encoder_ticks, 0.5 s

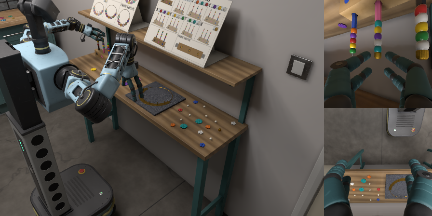R joints 64 111 -28 136 125 -108 -54, 251 -350 1072, 0 0 -100, 0 100 0, 112, tips 19 -66 131, 19 66 131, -19 66 131, -19 -66 131. L joints 85 73 -92 61 -31 46 20, 634 485 974, 76 -44 -47, 50 87 -1, 26, tips 19 21 131, 19 -21 131, -19 -20 131, -19 20 131. Torso joints 635. Base. Camera -330 -1190 1706, 55 60 -58, 74 -67 1
2776,3311,1730,3593,3469,821,1430,112,19,-66,131,19,66,131,-19,66,131,-19,-66,131,3015,2881,1001,2742,1691,2566,2280,26,19,21,131,19,-21,131,-19,-20,131,-19,20,131,635,0,0,2048

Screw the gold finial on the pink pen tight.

2775,3309,1731,3592,3468,820,1431,112,19,-66,131,19,66,131,-19,66,131,-19,-66,131,3171,2971,821,3048,965,2266,3161,26,19,21,131,19,-21,131,-19,-20,131,-19,21,131,635,0,0,2048
